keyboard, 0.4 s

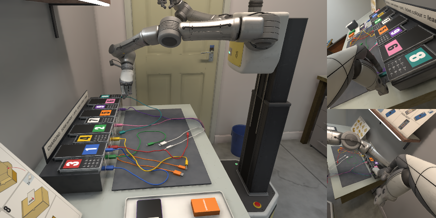R 22 -32 1288, 13 98 -12, -71 0 -70, 12, tips 16 31 122, 18 71 124, 7 47 80, -11 44 71. L -213 409 1050, -7 100 0, -17 -1 99, 7, tips 17 -34 122, 18 -68 123, 7 -48 75, -11 -43 68. Base. Camera 487, 0 41 91, 100 0 0

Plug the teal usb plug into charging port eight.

R> x1 L> d5 r10 x1 middle 0 0 1
